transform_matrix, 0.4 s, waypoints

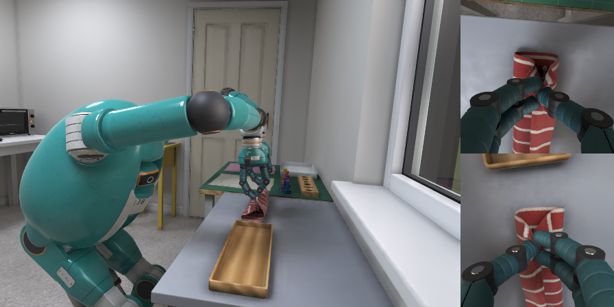R 496 16 81, 11 -1 -99, -99 3 -11, 0, tips 0 -8 145, 12 4 147, -12 4 147. L 494 203 82, 11 1 -99, 99 3 11, 0, tips 0 8 146, 12 -4 147, -12 -4 146. Base. Camera 581 -887 335, -18 97 -14, 98 19 5
right matrix: -0.030 -0.994 0.106 0.496 -1.000 0.030 -0.008 0.016 0.004 -0.107 -0.994 0.081; gripper: 0.000; thumb: 0.000 -0.008 0.145; index: 0.012 0.004 0.147; middle: -0.012 0.004 0.147
left matrix: -0.030 0.994 0.106 0.494 1.000 0.029 0.009 0.203 0.006 0.106 -0.994 0.082; gripper: 0.000; thumb: 0.000 0.008 0.146; index: 0.012 -0.004 0.147; middle: -0.012 -0.004 0.146
base: 0.000 0.000 0.000

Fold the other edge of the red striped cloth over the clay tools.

right matrix: 0.296 -0.942 0.160 0.464 -0.953 -0.301 -0.011 0.016 0.059 -0.149 -0.987 0.054; thumb: 0.000 0.006 0.139; index: 0.012 -0.007 0.142; middle: -0.012 -0.007 0.142
left matrix: 0.297 0.943 0.150 0.462 0.954 -0.301 0.004 0.203 0.049 0.142 -0.989 0.054; thumb: 0.000 -0.006 0.139; index: 0.012 0.008 0.141; middle: -0.012 0.006 0.142
